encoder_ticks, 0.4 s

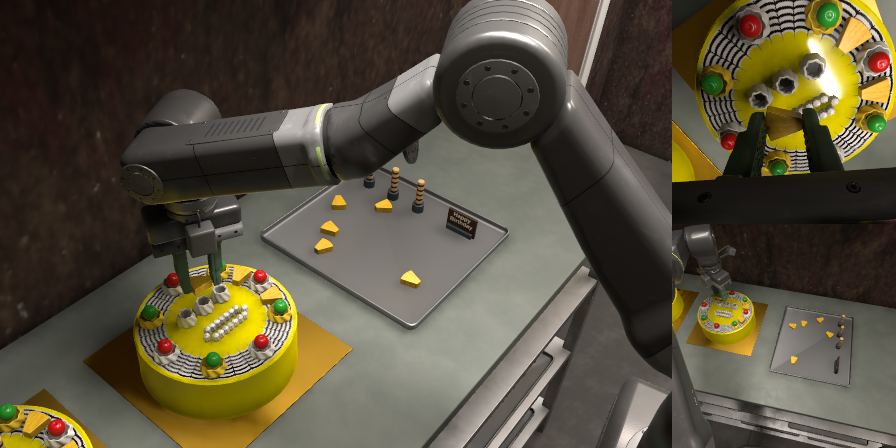R joints -17 52 56 0 71 51, 688 122 153, 0 -1 -100, -56 -83 1, 28. Torso joints 438. Base. Camera 206 617 813, 38 -67 -64, -85 -52 3
1855,2645,2689,2045,2861,2626,28,438,0,0,2048

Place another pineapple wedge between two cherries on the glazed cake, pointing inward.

1810,2718,2585,2051,2890,2638,28,438,0,0,2048
